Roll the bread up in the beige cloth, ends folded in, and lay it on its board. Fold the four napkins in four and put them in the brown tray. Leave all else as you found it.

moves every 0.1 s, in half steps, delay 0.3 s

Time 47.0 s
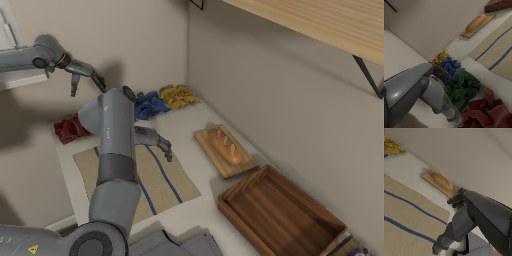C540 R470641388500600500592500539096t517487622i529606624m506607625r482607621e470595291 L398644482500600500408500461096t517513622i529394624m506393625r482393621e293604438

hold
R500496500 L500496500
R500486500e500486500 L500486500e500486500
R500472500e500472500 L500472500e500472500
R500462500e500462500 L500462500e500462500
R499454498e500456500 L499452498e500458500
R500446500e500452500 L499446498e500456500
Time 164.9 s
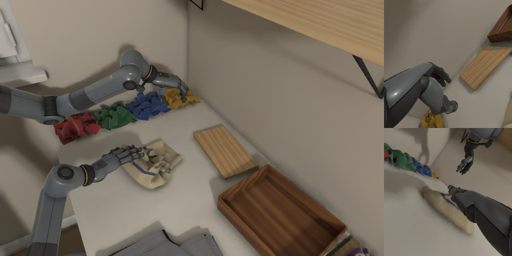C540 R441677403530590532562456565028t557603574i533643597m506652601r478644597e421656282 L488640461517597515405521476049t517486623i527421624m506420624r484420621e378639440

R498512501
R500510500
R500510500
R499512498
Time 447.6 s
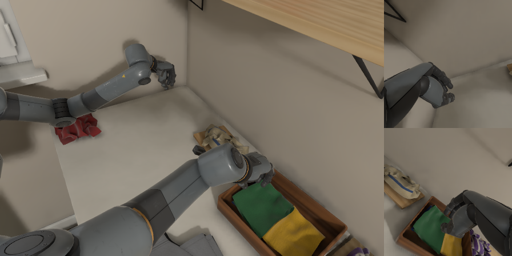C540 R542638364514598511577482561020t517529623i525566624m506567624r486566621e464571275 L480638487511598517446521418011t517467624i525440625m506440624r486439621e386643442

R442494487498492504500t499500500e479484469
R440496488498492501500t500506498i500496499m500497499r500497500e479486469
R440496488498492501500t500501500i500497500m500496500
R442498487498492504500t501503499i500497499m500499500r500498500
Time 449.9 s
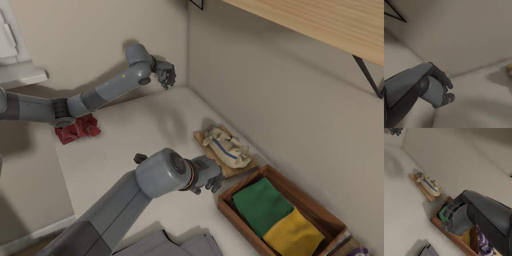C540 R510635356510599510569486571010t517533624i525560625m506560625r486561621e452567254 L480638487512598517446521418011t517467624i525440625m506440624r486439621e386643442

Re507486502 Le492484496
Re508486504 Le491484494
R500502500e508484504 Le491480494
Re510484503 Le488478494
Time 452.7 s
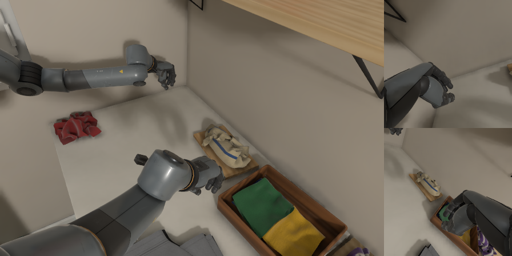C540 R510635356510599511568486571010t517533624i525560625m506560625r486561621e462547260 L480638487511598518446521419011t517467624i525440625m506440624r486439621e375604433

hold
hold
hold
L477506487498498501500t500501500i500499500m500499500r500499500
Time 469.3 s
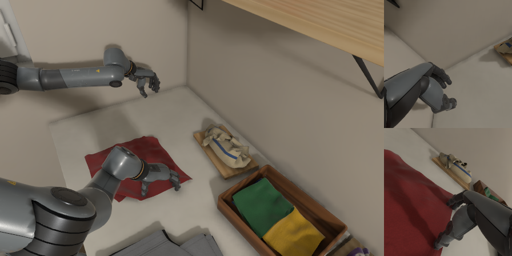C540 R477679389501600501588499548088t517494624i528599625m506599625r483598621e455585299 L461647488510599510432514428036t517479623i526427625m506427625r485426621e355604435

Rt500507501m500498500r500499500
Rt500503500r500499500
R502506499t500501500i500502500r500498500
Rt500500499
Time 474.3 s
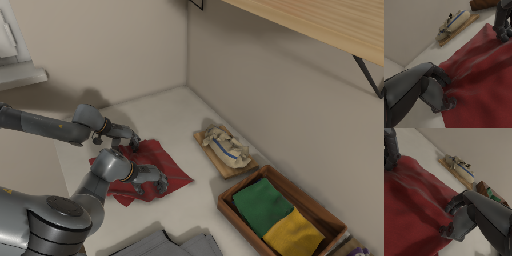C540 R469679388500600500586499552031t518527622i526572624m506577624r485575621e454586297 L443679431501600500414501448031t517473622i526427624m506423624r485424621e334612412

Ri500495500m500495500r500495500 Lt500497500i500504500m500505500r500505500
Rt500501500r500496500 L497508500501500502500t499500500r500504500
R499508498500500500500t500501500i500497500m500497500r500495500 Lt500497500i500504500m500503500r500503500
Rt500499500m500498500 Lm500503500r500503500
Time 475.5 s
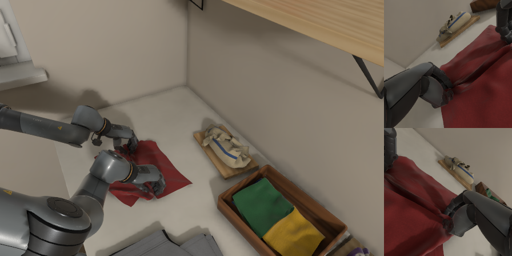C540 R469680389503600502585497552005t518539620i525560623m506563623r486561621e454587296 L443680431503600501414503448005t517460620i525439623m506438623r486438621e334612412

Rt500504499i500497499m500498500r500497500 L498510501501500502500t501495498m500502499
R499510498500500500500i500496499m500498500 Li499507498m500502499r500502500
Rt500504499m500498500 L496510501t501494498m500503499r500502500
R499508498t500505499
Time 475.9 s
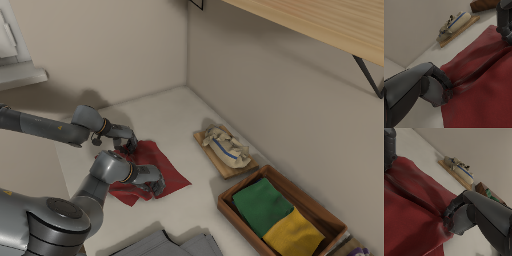C540 R469680389503600502585496552000t518543620i524557623m506560623r486559621e454587296 L443679431503600501414503448002t517458621i525439624m506440623r486441621e334612412

Ri500495499m500498500r500499500
hold
Rt501506498i500494499m500498500r500498500
Rm500498500 Li499507498
Rm500498499
Rt501508497i499494498m500498499r500498499
Rm500498499
hold
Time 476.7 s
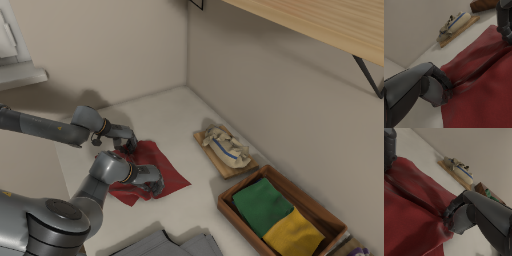C540 R469679389503600503585496552000t517542621i524557624m506556623r487554621e453587296 L443679431503600502414504449001t517458621i525440624m506440623r487444621e334612411

Ri499493498 L496508501t502493498
R500496497t502512495i499491497m500497499 L497496500t502489496i499509497m500504499
R500478497 L498478501
R503462500t502513495m500497499 L501462502500500500500t502489495i499509497r500501500
R503456500 L504456499m500505498
R506454501i499490497e520474493 L506456498i499509497
R507454500t502513495i499490496m500496499r500499500 L507456500500498500500
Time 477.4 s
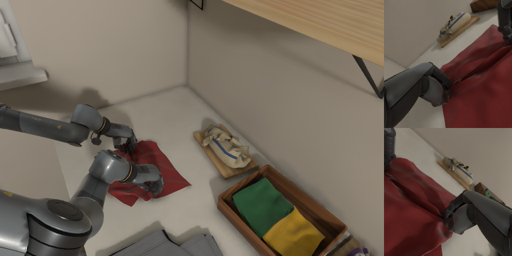C540 R469678388503600502585496552000t517543621i524556624m506556623r487553621e454586295 L443677431502600502414503448000t516457621i525442623m506441624r487444621e333612412

R508458501497498500500 L508456501t502488496
R510458500i499489496 L508456501r500501500
R508458501t502514494m500496498r500499500 L510458500
R511456502 L511458502500498500500i499510497
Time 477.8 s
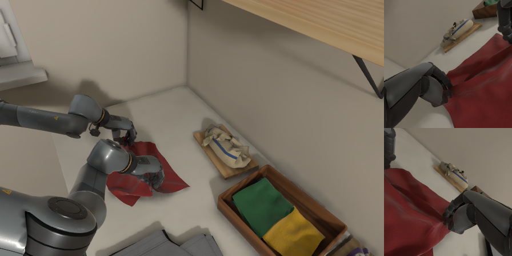C540 R470668388503600502585496552000t517543621i524556624m506556623r487553621e458581293 L444668431503600502415503448000t516458621i524442623m506442623r487445621e332612413

R514460502e515472496 L514460502t503488495
R518462504498498501500 L518462504m500505499r500501500
R520462507 L522462506t503487494m500506498
R523462507 L523462507t503487495i499510496
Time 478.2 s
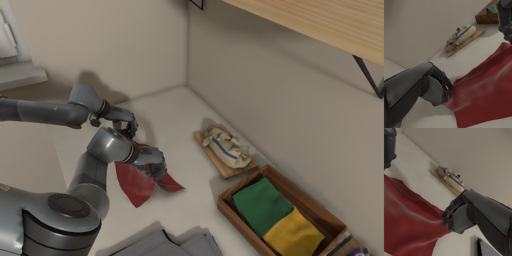C540 R472658388503600501585497553000t517543621i524556624m506555624r487552621e461577291 L446658432503600502415503447000t516457621i525442624m506441624r487445621e334612414

R523464507500498500500 L522464506500498500500
R523464507 L522464506
R523466507 L524466509t503486494i499511496r500501500e529496515
R527470509 L527470509e532496519
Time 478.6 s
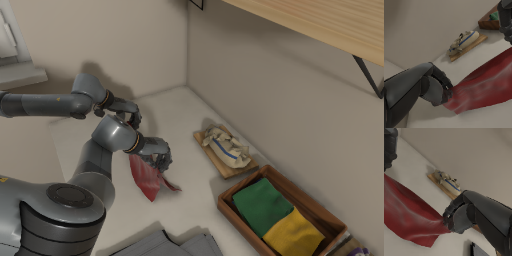C540 R477650390503600500585498553000t517543621i524556624m506555624r487552621e463571290 L450650433503600502415503447000t517457621i524442624m506442624r487446621e339612416

R531478511502500499500 L531478514
R535482513e506484508 L534484515
R537486515e505484514 L537486515502498499500
R538490516502500499500e503490518 L538490516
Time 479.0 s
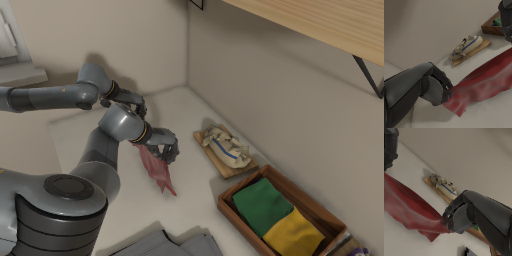C540 R482643391503600501584497554000t517543621i524556624m506555624r487552621e465567291 L456643434503600502416503446000t517457621i524442624m506442624r487447621e345612419

R539492518 L539492518502500499500
R539492518 L538492516
R527494512 L527494512
L511496504500500497500
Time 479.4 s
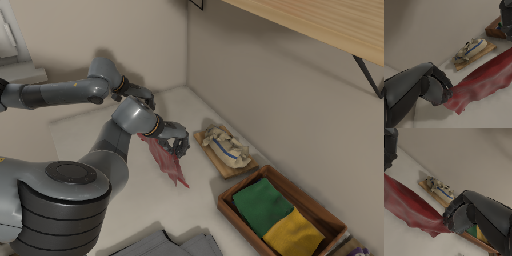C540 R490640395503600501584496554000t517543621i524556624m506555624r487552621e466564293 L464640438503600502416504445000t517457621i524442624m506442624r487447621e353611421

hold
hold
hold
hold
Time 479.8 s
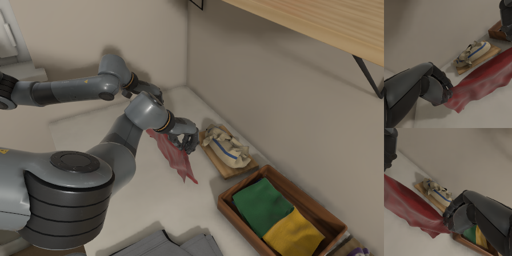C540 R496639397503600502584496554000t517543621i524556624m506555624r487552621e466563296 L470639441504600503416505445000t517457621i524442624m506442624r487447621e359610423

hold
R501502502
hold
hold
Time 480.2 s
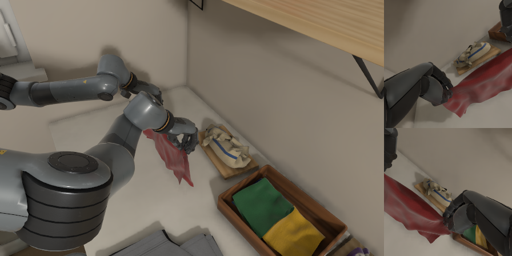C540 R496639397504600502584496554000t517543621i524556624m506555624r487552621e466563296 L469638440504600503416505445000t517457621i524442624m506442624r487447621e359610423

hold
hold
hold
L500500500
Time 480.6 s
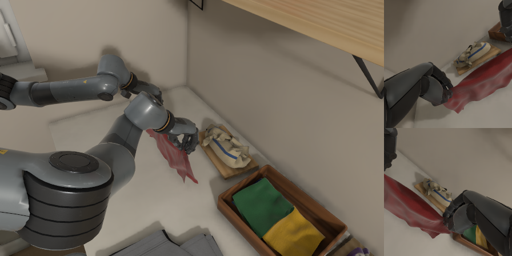C540 R496639397504600502584496554000t517543621i524556624m506555624r487552621e466563296 L469638440504600503416505445000t517457621i524442624m506442624r487447621e359610423

hold
hold
hold
hold
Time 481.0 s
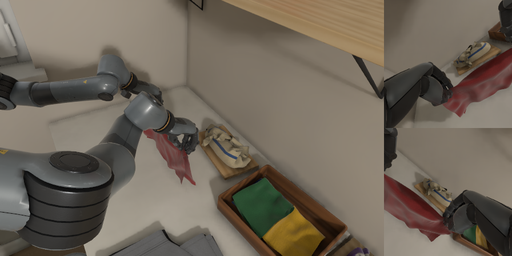C540 R496639397504600502584496554000t517543621i524556624m506555624r487552621e466563296 L469639440504600503416505445000t517457621i524442624m506442624r487447621e358610423

hold
hold
hold
hold
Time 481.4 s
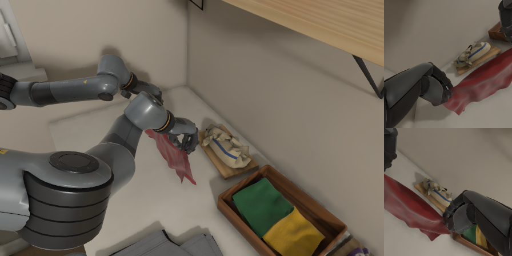C540 R496639397504600502584496554000t517543621i524556624m506555624r487552621e466563296 L469639440504600503416505445000t517457621i524442624m506442624r487447621e359610423

hold
hold
hold
R498516497502500496500 L497518500502502499500
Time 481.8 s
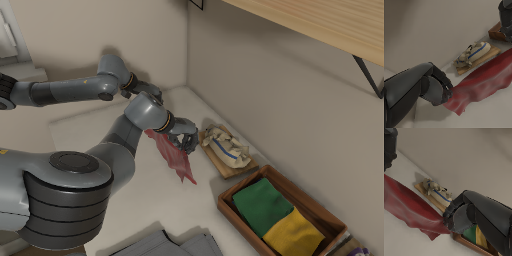C540 R496639397504600502584496554000t517543621i524556624m506555624r487552621e466563296 L469639440504600503416505445000t517457621i524442624m506442624r487447621e359610423

R495532496504502495500 L495534496502504499500
R491538494504504495500 L491538494502504496500
R490534493504504495500 L490534493502504496500
R482532489504502495500m500496498 L483530491502504496500
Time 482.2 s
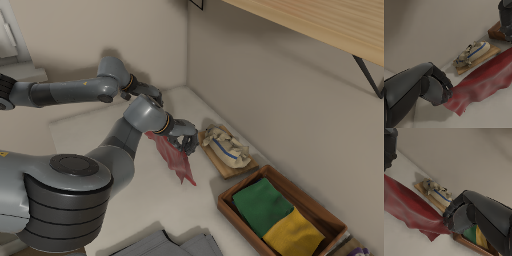C540 R496641397505600503584494554000t517543621i524556624m506555624r487552621e466564296 L469641440505600503416506446000t517457621i524442624m506442624r487447621e358610422

R477526487505502494500e493516488 L477526487504502495500
R472520483505500494500 L472522483505500494500
R470518480504500495500 L470518480504500492500
R469518479504500495500 L470516480502500493500
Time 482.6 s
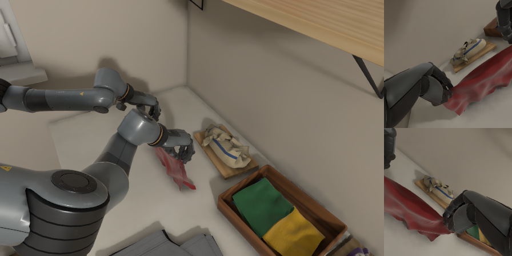C540 R492649395510599506585488551000t517543621i524556624m506555624r487552621e463571294 L466649438508600505414510449000t517457621i524442624m506442624r487447621e351612420

R468518481504500495500 L468518481504500495500
R471520482502500493500 L468520481504500495500
R471522482504500492500 L469520483502500493500
R471522482504500492500 L471520482504500492500e461498482
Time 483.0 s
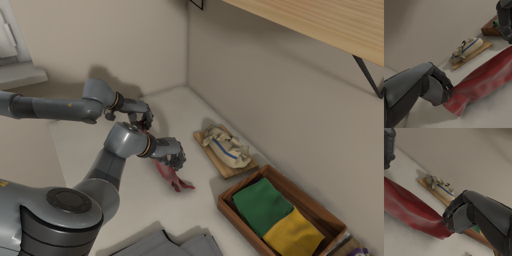C540 R486652392514599509584484551000t517543621i524556624m506555624r487552621e462574291 L460652435513599508415515449000t517457621i524442624m506442624r487447621e344612417

R471522482505500494500 L471522482505500494500e463498481
R469522483505500494500e490516490 L469524483505500494500e465498477
R471524482504500492500 L471524482504500492500e465498474
R471524482502500493500 L471524482504500492500e468496471
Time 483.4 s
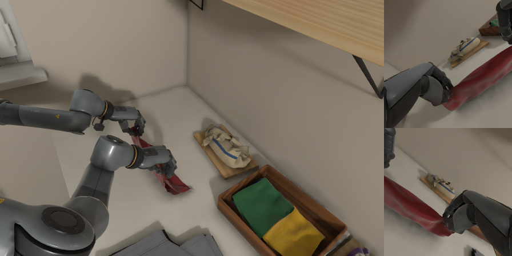C540 R480657388519597511583478551000t517543621i524556624m506555624r487552621e459579287 L454657431518598511416521450000t517457621i524442624m506442624r487447621e336612412

R472524483504500495500 L471524485504498492500
R472526483505500494500 L471524485505498494500
R472526483504500492500 L472526483504500495500
R473526485502500493500 L475528484502500493500
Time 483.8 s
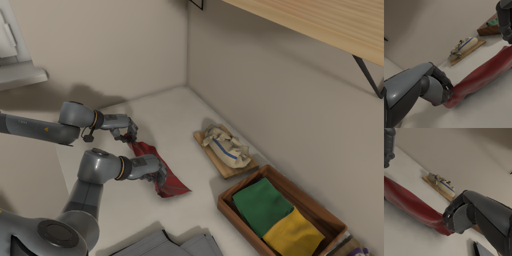C540 R474662384524596514582472550000t517543621i524556624m506555624r487552621e456583285 L447662427524596514417527451000t517457621i524442624m506442624r487447621e328612406

R473528485504500495500 L475528487502500493500
R475528484504500495500 L473526485504500495500
R475528484504500495500 L472526483505500494500e480492470
R474526482505500494500 L472526483504500492500e481492485
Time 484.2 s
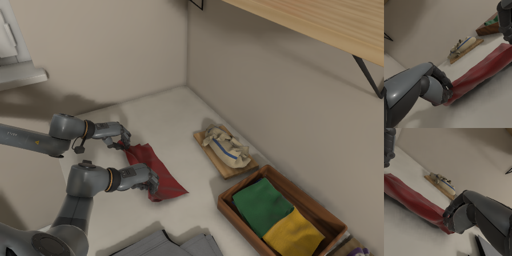C540 R468667381529594517581466549000t517543621i524556624m506555624r487552621e453587283 L442667424528594517419533451000t517457621i524442624m506442624r487447621e322611399

R472524483504500492500 L472526483502500493500e481490492
R472524483502500493500 L471524485504500495500
R473522485504498495500e488512501 L473522485505500494500
R483514491 L483514491
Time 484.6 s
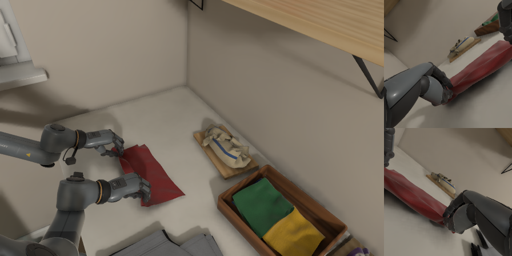C540 R463673377534592520579461547000t517543621i524556624m506555624r487552621e449592282 L436673420533592520421538452000t517457621i524442624m506442624r487447621e318609393

hold
hold
R502500499
hold
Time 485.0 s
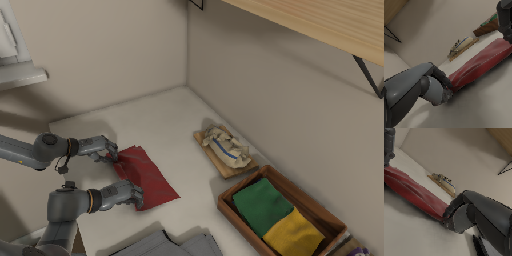C540 R458677375536590522577457547000t517543621i524556624m506555623r487552621e446594282 L431677418536591522422542453000t517457621i524442624m506442624r487447621e315607393

hold
hold
L500498500
hold
hold
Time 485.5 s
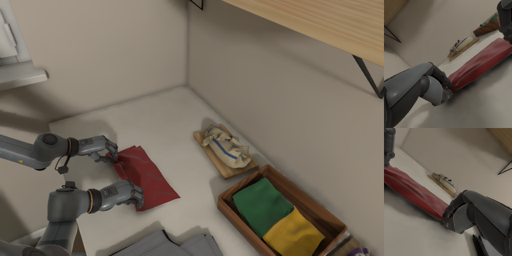C540 R458677375536591522577458547000t517543621i524556624m506555623r487552621e446594281 L431677418536591522422542453000t517457621i524442624m506442624r487447621e314607393

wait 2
R498498497t502512495i499491496 L498500497t502488495i499510496m500505498r500499500
R495498496t501504499i500496498m500499500r500504501 L495500496498500501500t501497499i500505498m500502499r500496500
R492498496495502506500t500490502i501506500m500508501r499508500 L493500498495500506500t500510502i500495500m500495500r499490500
R492498496489502516500t500491502i500504500m500505501 L493500498491500514500i500497500m500497500r499493500e501500479
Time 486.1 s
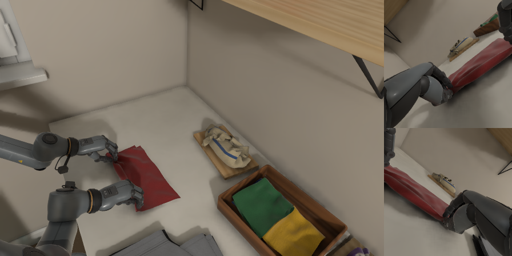C540 R458677375536591522577458547000t517543621i524556624m506555623r487552621e446594281 L431676418536591522422542453000t517457621i524442624m506442624r487447621e314607393

R494500495487502523500t500484502i501509501m500509501r499508500 L492500496487500520500t500515502i501490501m500491501r499492499
R494502495485502524500t500494501i500503501m500502500r500504500 L492502493485500524500t500506501i500497501m500497501r500497500
R492504496485500524500t500492500i501506500m500506500r499508500 L491502492487502525500t500508500i501493500m500494500r499493500
R488504494487500525500t500499500i500501500m500502500r500503500e516482501 L488504491485502527500t500502500i500499500m500499500r500497500
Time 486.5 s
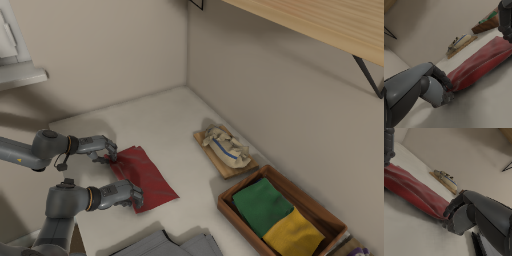C540 R456677373529594517581466548008t517535623i525560624m506561624r486559621e447593280 L430676417529594517419534451010t517465623i525439624m506439624r486439621e314607390

R485502494487500525500t500494500i501507500m500507500r499507500 L486504491485500524500t500507500i501493500m500494500r499493500
R485502494487500523500t500491500i501509500m500509500r499509500 L484504489487500523500t500509500i501492500m500492500r499492500
R486502491491500514500r499509500 L484502489491500517500
R484502489494500509500 L484502489493500510500
